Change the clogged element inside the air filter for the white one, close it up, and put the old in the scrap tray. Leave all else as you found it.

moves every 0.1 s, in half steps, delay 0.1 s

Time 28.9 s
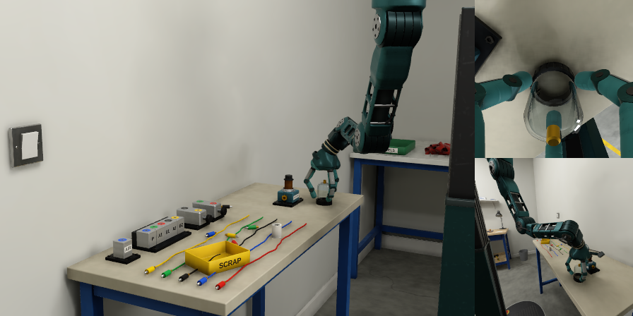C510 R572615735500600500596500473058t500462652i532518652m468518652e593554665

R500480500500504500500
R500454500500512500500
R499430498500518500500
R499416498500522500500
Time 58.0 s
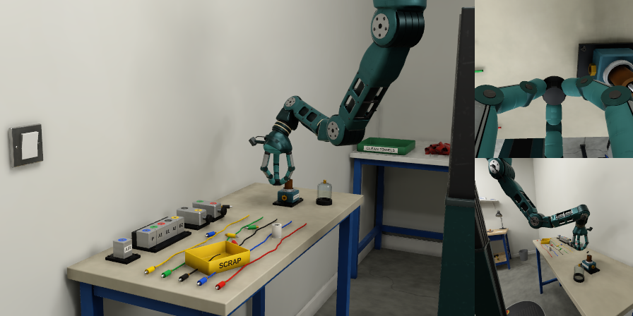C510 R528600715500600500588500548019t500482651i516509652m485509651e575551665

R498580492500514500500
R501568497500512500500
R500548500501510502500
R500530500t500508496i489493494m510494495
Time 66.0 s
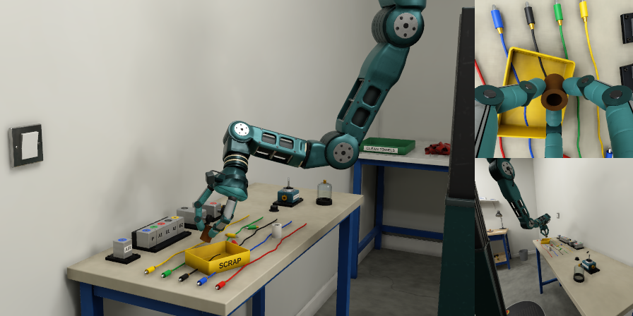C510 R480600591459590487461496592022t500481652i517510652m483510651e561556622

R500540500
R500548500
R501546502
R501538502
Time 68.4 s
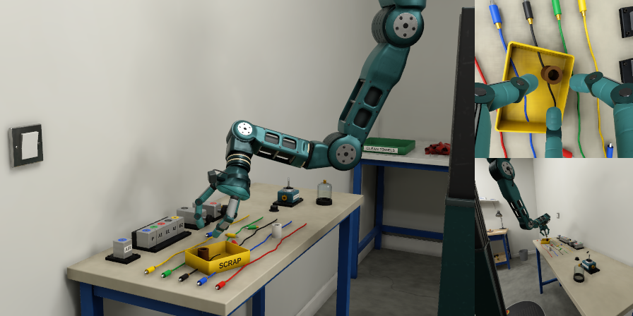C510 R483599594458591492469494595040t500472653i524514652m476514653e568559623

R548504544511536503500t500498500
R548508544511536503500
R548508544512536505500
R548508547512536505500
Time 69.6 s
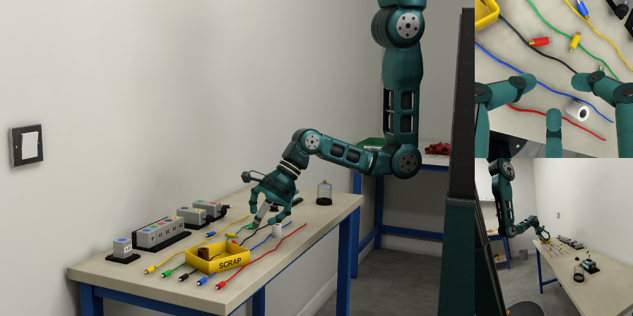C510 R515603626467582547548472583044t500470653i526515652m474515653e606563628

R547506545509536504500
R542506541509532504500
R534506534509526504500
R519504519505516502500
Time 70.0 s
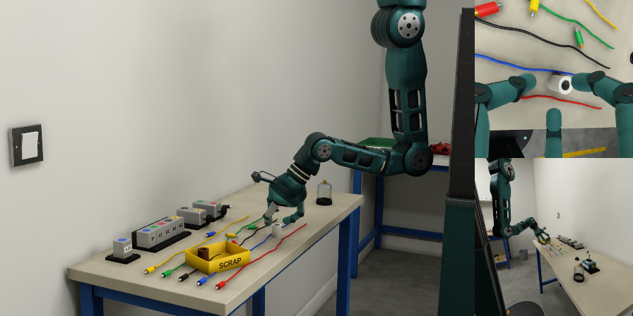C510 R525604635478578559568469566044t500470653i526515652m474515653e613562630

R506502506
hold
hold
R498516510
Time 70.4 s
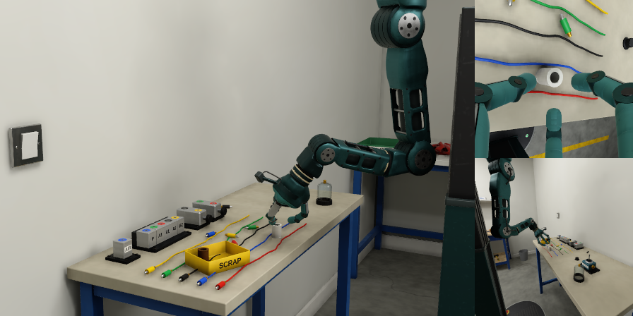C510 R526604637481577561571468562044t500470653i526515652m474515653e613562630

R498532522
R495540530502500499500
R494542528
R494534523
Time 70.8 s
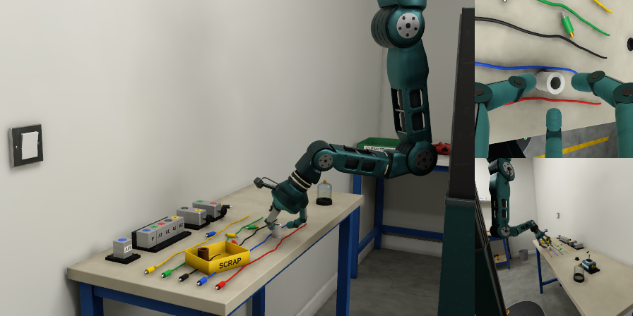C510 R525611642481576562571467562044t500470653i526515652m474515653e614562629

R495524516t500504500i498499500m503498500
R498512508t500509500i493496500m508496500
Rt500504500i497498500m503498500
Rt500505498i493496498m506496498
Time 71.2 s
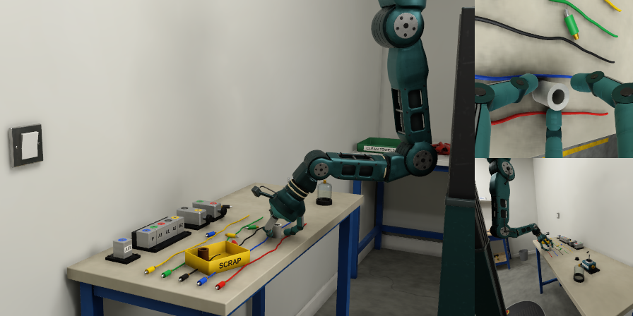C510 R525615645481576562571467562035t500475653i523513653m478513653e614562628

Rt500503500i498499500m502499500
Rt500505500i496498500m504498500
Rt500501500i499499500m502499500
Rt500504497i493496496m507496496
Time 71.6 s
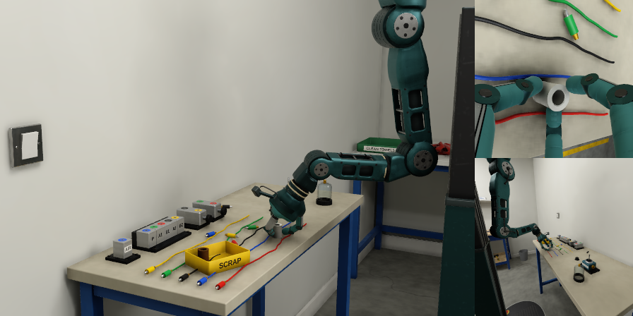C510 R525615645481576562571467562029t500478653i521512653m480512653e614562628

Rt500508495i488493493m512493493
Rt500510495i487493493m513493493
Rt500510496i490494496
R500496500t500507498i497498500m507496498
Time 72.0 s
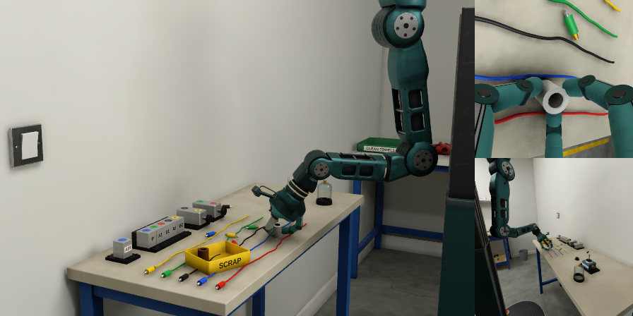C510 R525615645481576562571467562024t500478651i516509650m482510651e614562628

R500476500m507495497
R500452500
R500428500i496498498m508495496
R502412504
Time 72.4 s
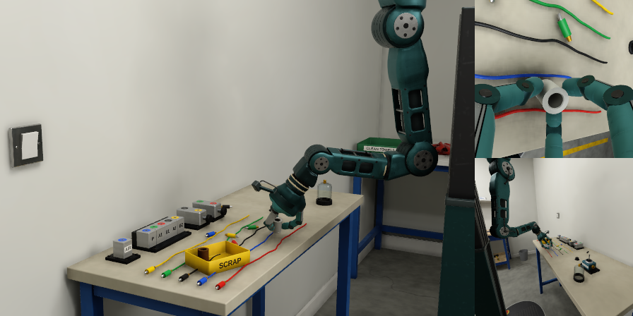C510 R525608645481576562571468562025t500478652i517510651m482511652e614562628

R503414519
R504428538t500509496i495497497m509493495
R509456563t500510496i493496497m511492495
R514480581t500509496i495497498m509493496
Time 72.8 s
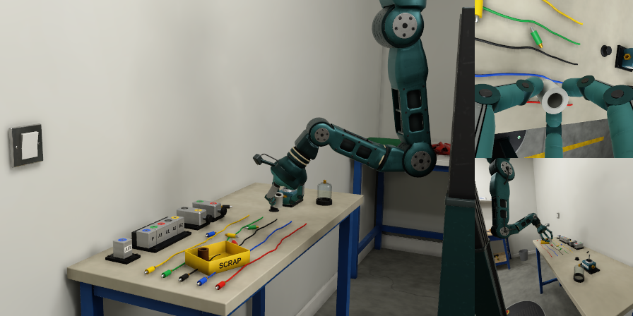C510 R526591650480576561571468563024t500478652i516509650m482510651e612562625

R518492594t500507497i497498499m507494497
R518496602i498498499m507494496
R518500606i497498499m507493496
R518500606t500508496i496497498m508492495
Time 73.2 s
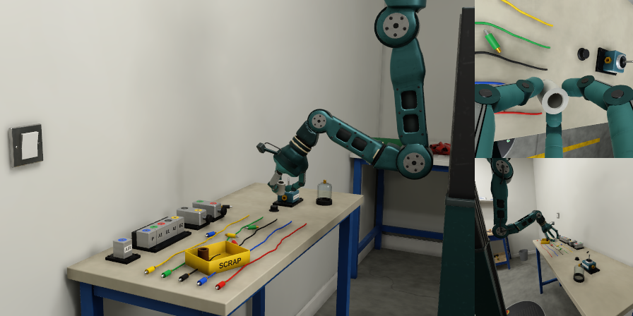C510 R529590671480577561571468563025t500478652i517510651m482511652e608563619

R519498605t500507497i497498499m506493497
R519498605i497497499m506493497
R519500605m506493497
R519500605m507493496
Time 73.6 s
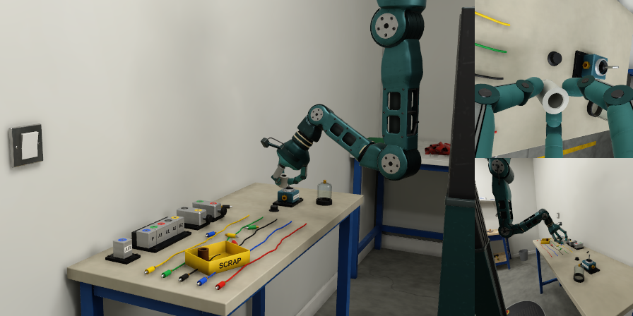C510 R533589694480576561571468563025t500478652i517510651m482511652e597564625

R519498605i497497498m507493496
R519498605i497497498m507492496
R519498603i497498498m506492496
R517498600i498498499m506492496
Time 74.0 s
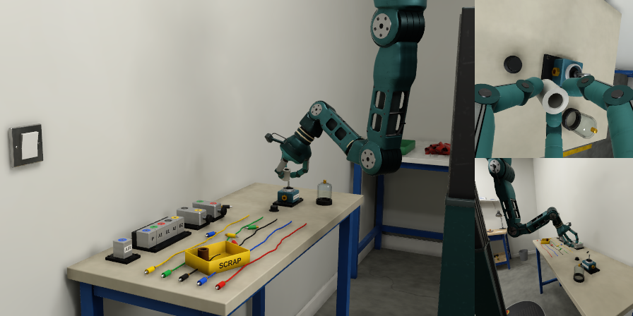C510 R538589716480576562571468563025t500478652i517510651m482511652e589562639

R516498589t500508497i497497499m507492496
R514498574i497497499m507492496
R509498552i498498499m506492496
R506498533i498498499m506492496
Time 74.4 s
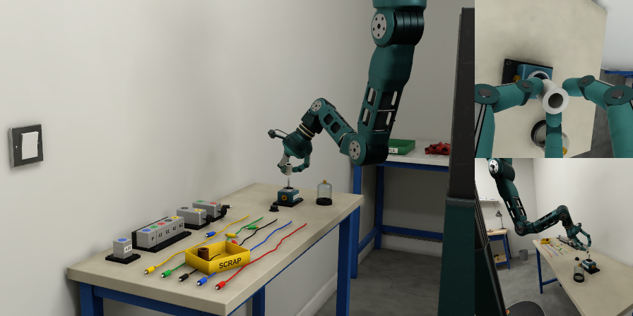C510 R541589735480576562571468563025t500478652i517510651m482510651e586559652

R503500514i498498499m506492496
Ri498498499m506492496
Ri498498499m506492496
Ri498498499m506492496
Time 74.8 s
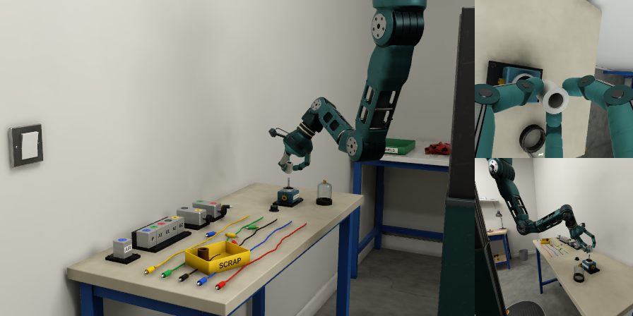C510 R541589738481576562571468562025t500478652i517510651m482511651e586558654

R500502500497500499500i498498499m506492497
R500510500486500496500i498498499m506492497
R501522502476500493500i498498499m506491497
R499532507471500493500i499498499m507491496
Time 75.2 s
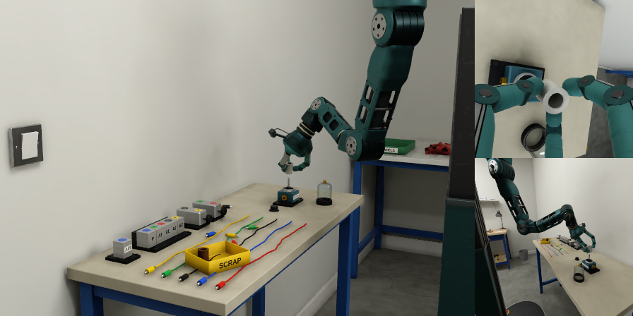C510 R541591737482580557570470564025t500479652i517510651m482511652e585557658

R498540508471500493500i499498499m507491496
R498540505479500495500i499498499m506491496
R499536503489500497500i498498499m506491496
R500528500i498498499m506491496
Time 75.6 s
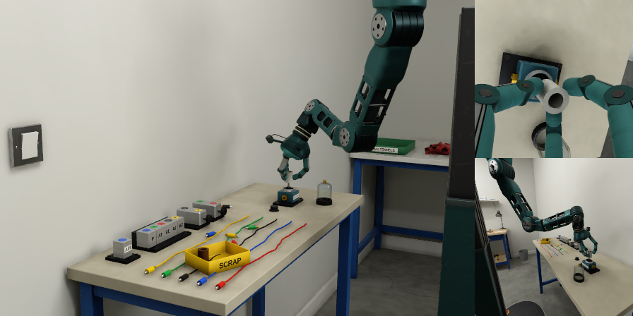C510 R541600738486590541569479569025t500479652i517510651m482511652e583553665

R499520498i498498499m506491496
R499516498i499498500m506491496
R500514500i499498500m507491496
R500510500i498498499m507491496
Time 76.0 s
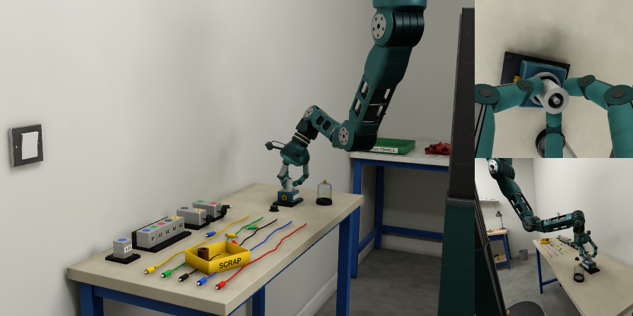C510 R541604738487590541569479569025t500479652i518510651m482511652e583553665

Ri498497499m506491496
Rt499508496i498497498m507491495
Rt499509496i496496498m508490495
Rt500506497i499498499m505494497
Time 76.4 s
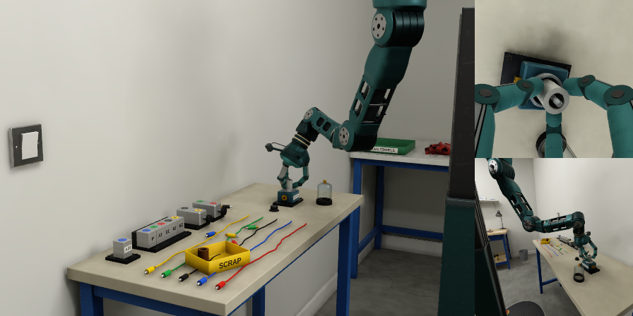C510 R541605738486590541569479569025t500479651i517510651m482510651e583553665

Rt500502499i500499500m502498499
R500500500t500499500i501500500m499500500
Rt500499500i501501500m499501500
R500496500t500498500i502501500m498501500
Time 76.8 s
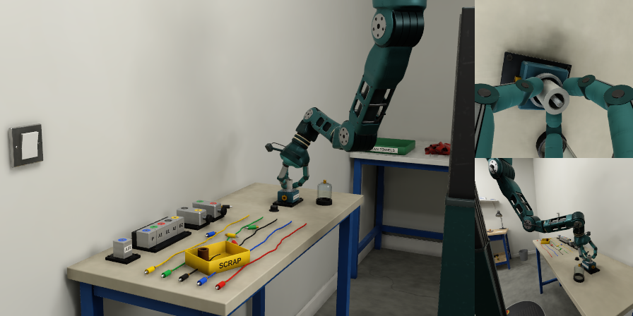C510 R541605738486590541569479569027t500478651i518510651m481511651e583553665

R501478497497502499500t500497500i503501500m498501500
R502456495495504498500t500495500i506503500m496502500
R498446492493504499500t500495501i506503501m496503501
R495454487490504498500m496502501
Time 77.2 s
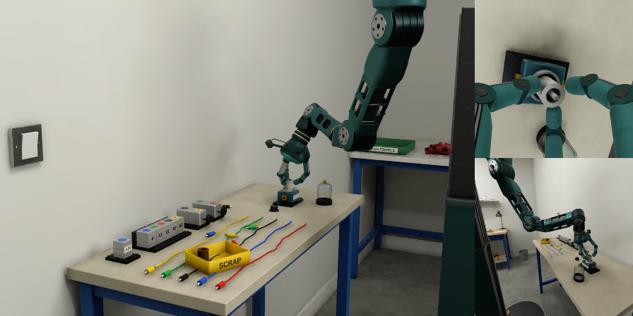C510 R541598737488591539570480568035t500473651i522513651m478513652e582552666

R487480475485508497500t500498501
R477508465480512497500
R468528452475516495500i501501500
R460538442471516493500
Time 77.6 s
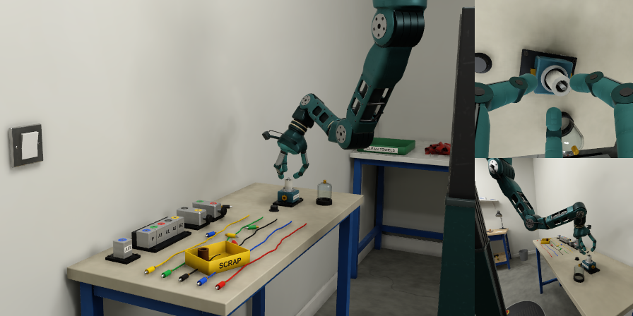C510 R538596731492596528575487565041t500471652i525514652m475514652e579551666

R460540437469518494500
R461540439470518495500
R468534449476514497500
R476524463482510496500
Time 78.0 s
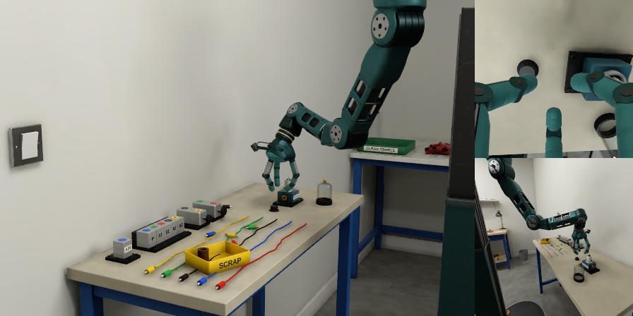C510 R530605717499600507582497557042t500471653i526515652m475514652e575551665

R487512480490506498500
R494504494
R499500498498500501500
hold
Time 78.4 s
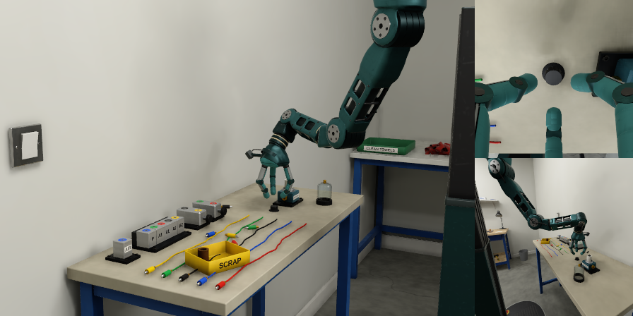C510 R527607713500600500584500554042t500471653i526515652m475514652e574551665

hold
R501516502t500502500i498499500m501499500
R503532501t500503499i497498499m503498499
R502540499t500507498i492495497m509495497
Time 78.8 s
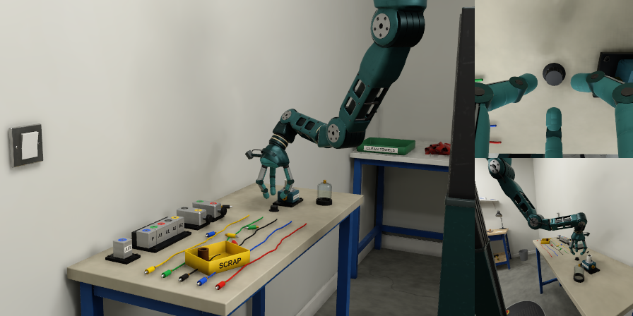C510 R527610713500600500584500554040t500472652i525514652m475514652e574551665

R502540499t500501500i499499500m501499500
R500534500t500505499i494497498m506497498
R500524500t500500501i501501502m499501502
R500512500t500503501i499499501m502499501
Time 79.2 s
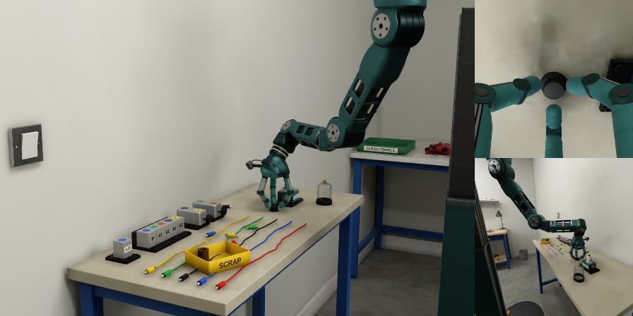C510 R527618713500600500584500554029t500476651i520512651m481511651e574550666

Rt500502501i499499502m501499502
Rt500504501i497498501m503498501
Rt500504500i496498500m503498500
Rt500502499i498499499m503498499
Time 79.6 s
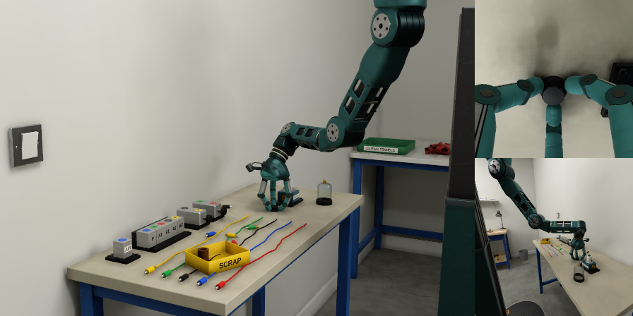C510 R527618713500600500584500554025t500479653i519511653m482510653e574550666

Rt500507497i492495496m509495496
Rt500511495i486492493m514492492
Rt500513494i484491491m517490490
Rm516491491
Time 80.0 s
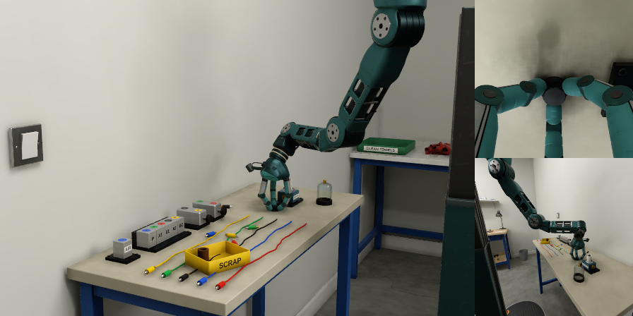C510 R527618713500600500584500554020t500482652i517510652m484509652e574550666

Rt500511495
R500496500i484491491
R500476500501498502500
R500452500500496500500
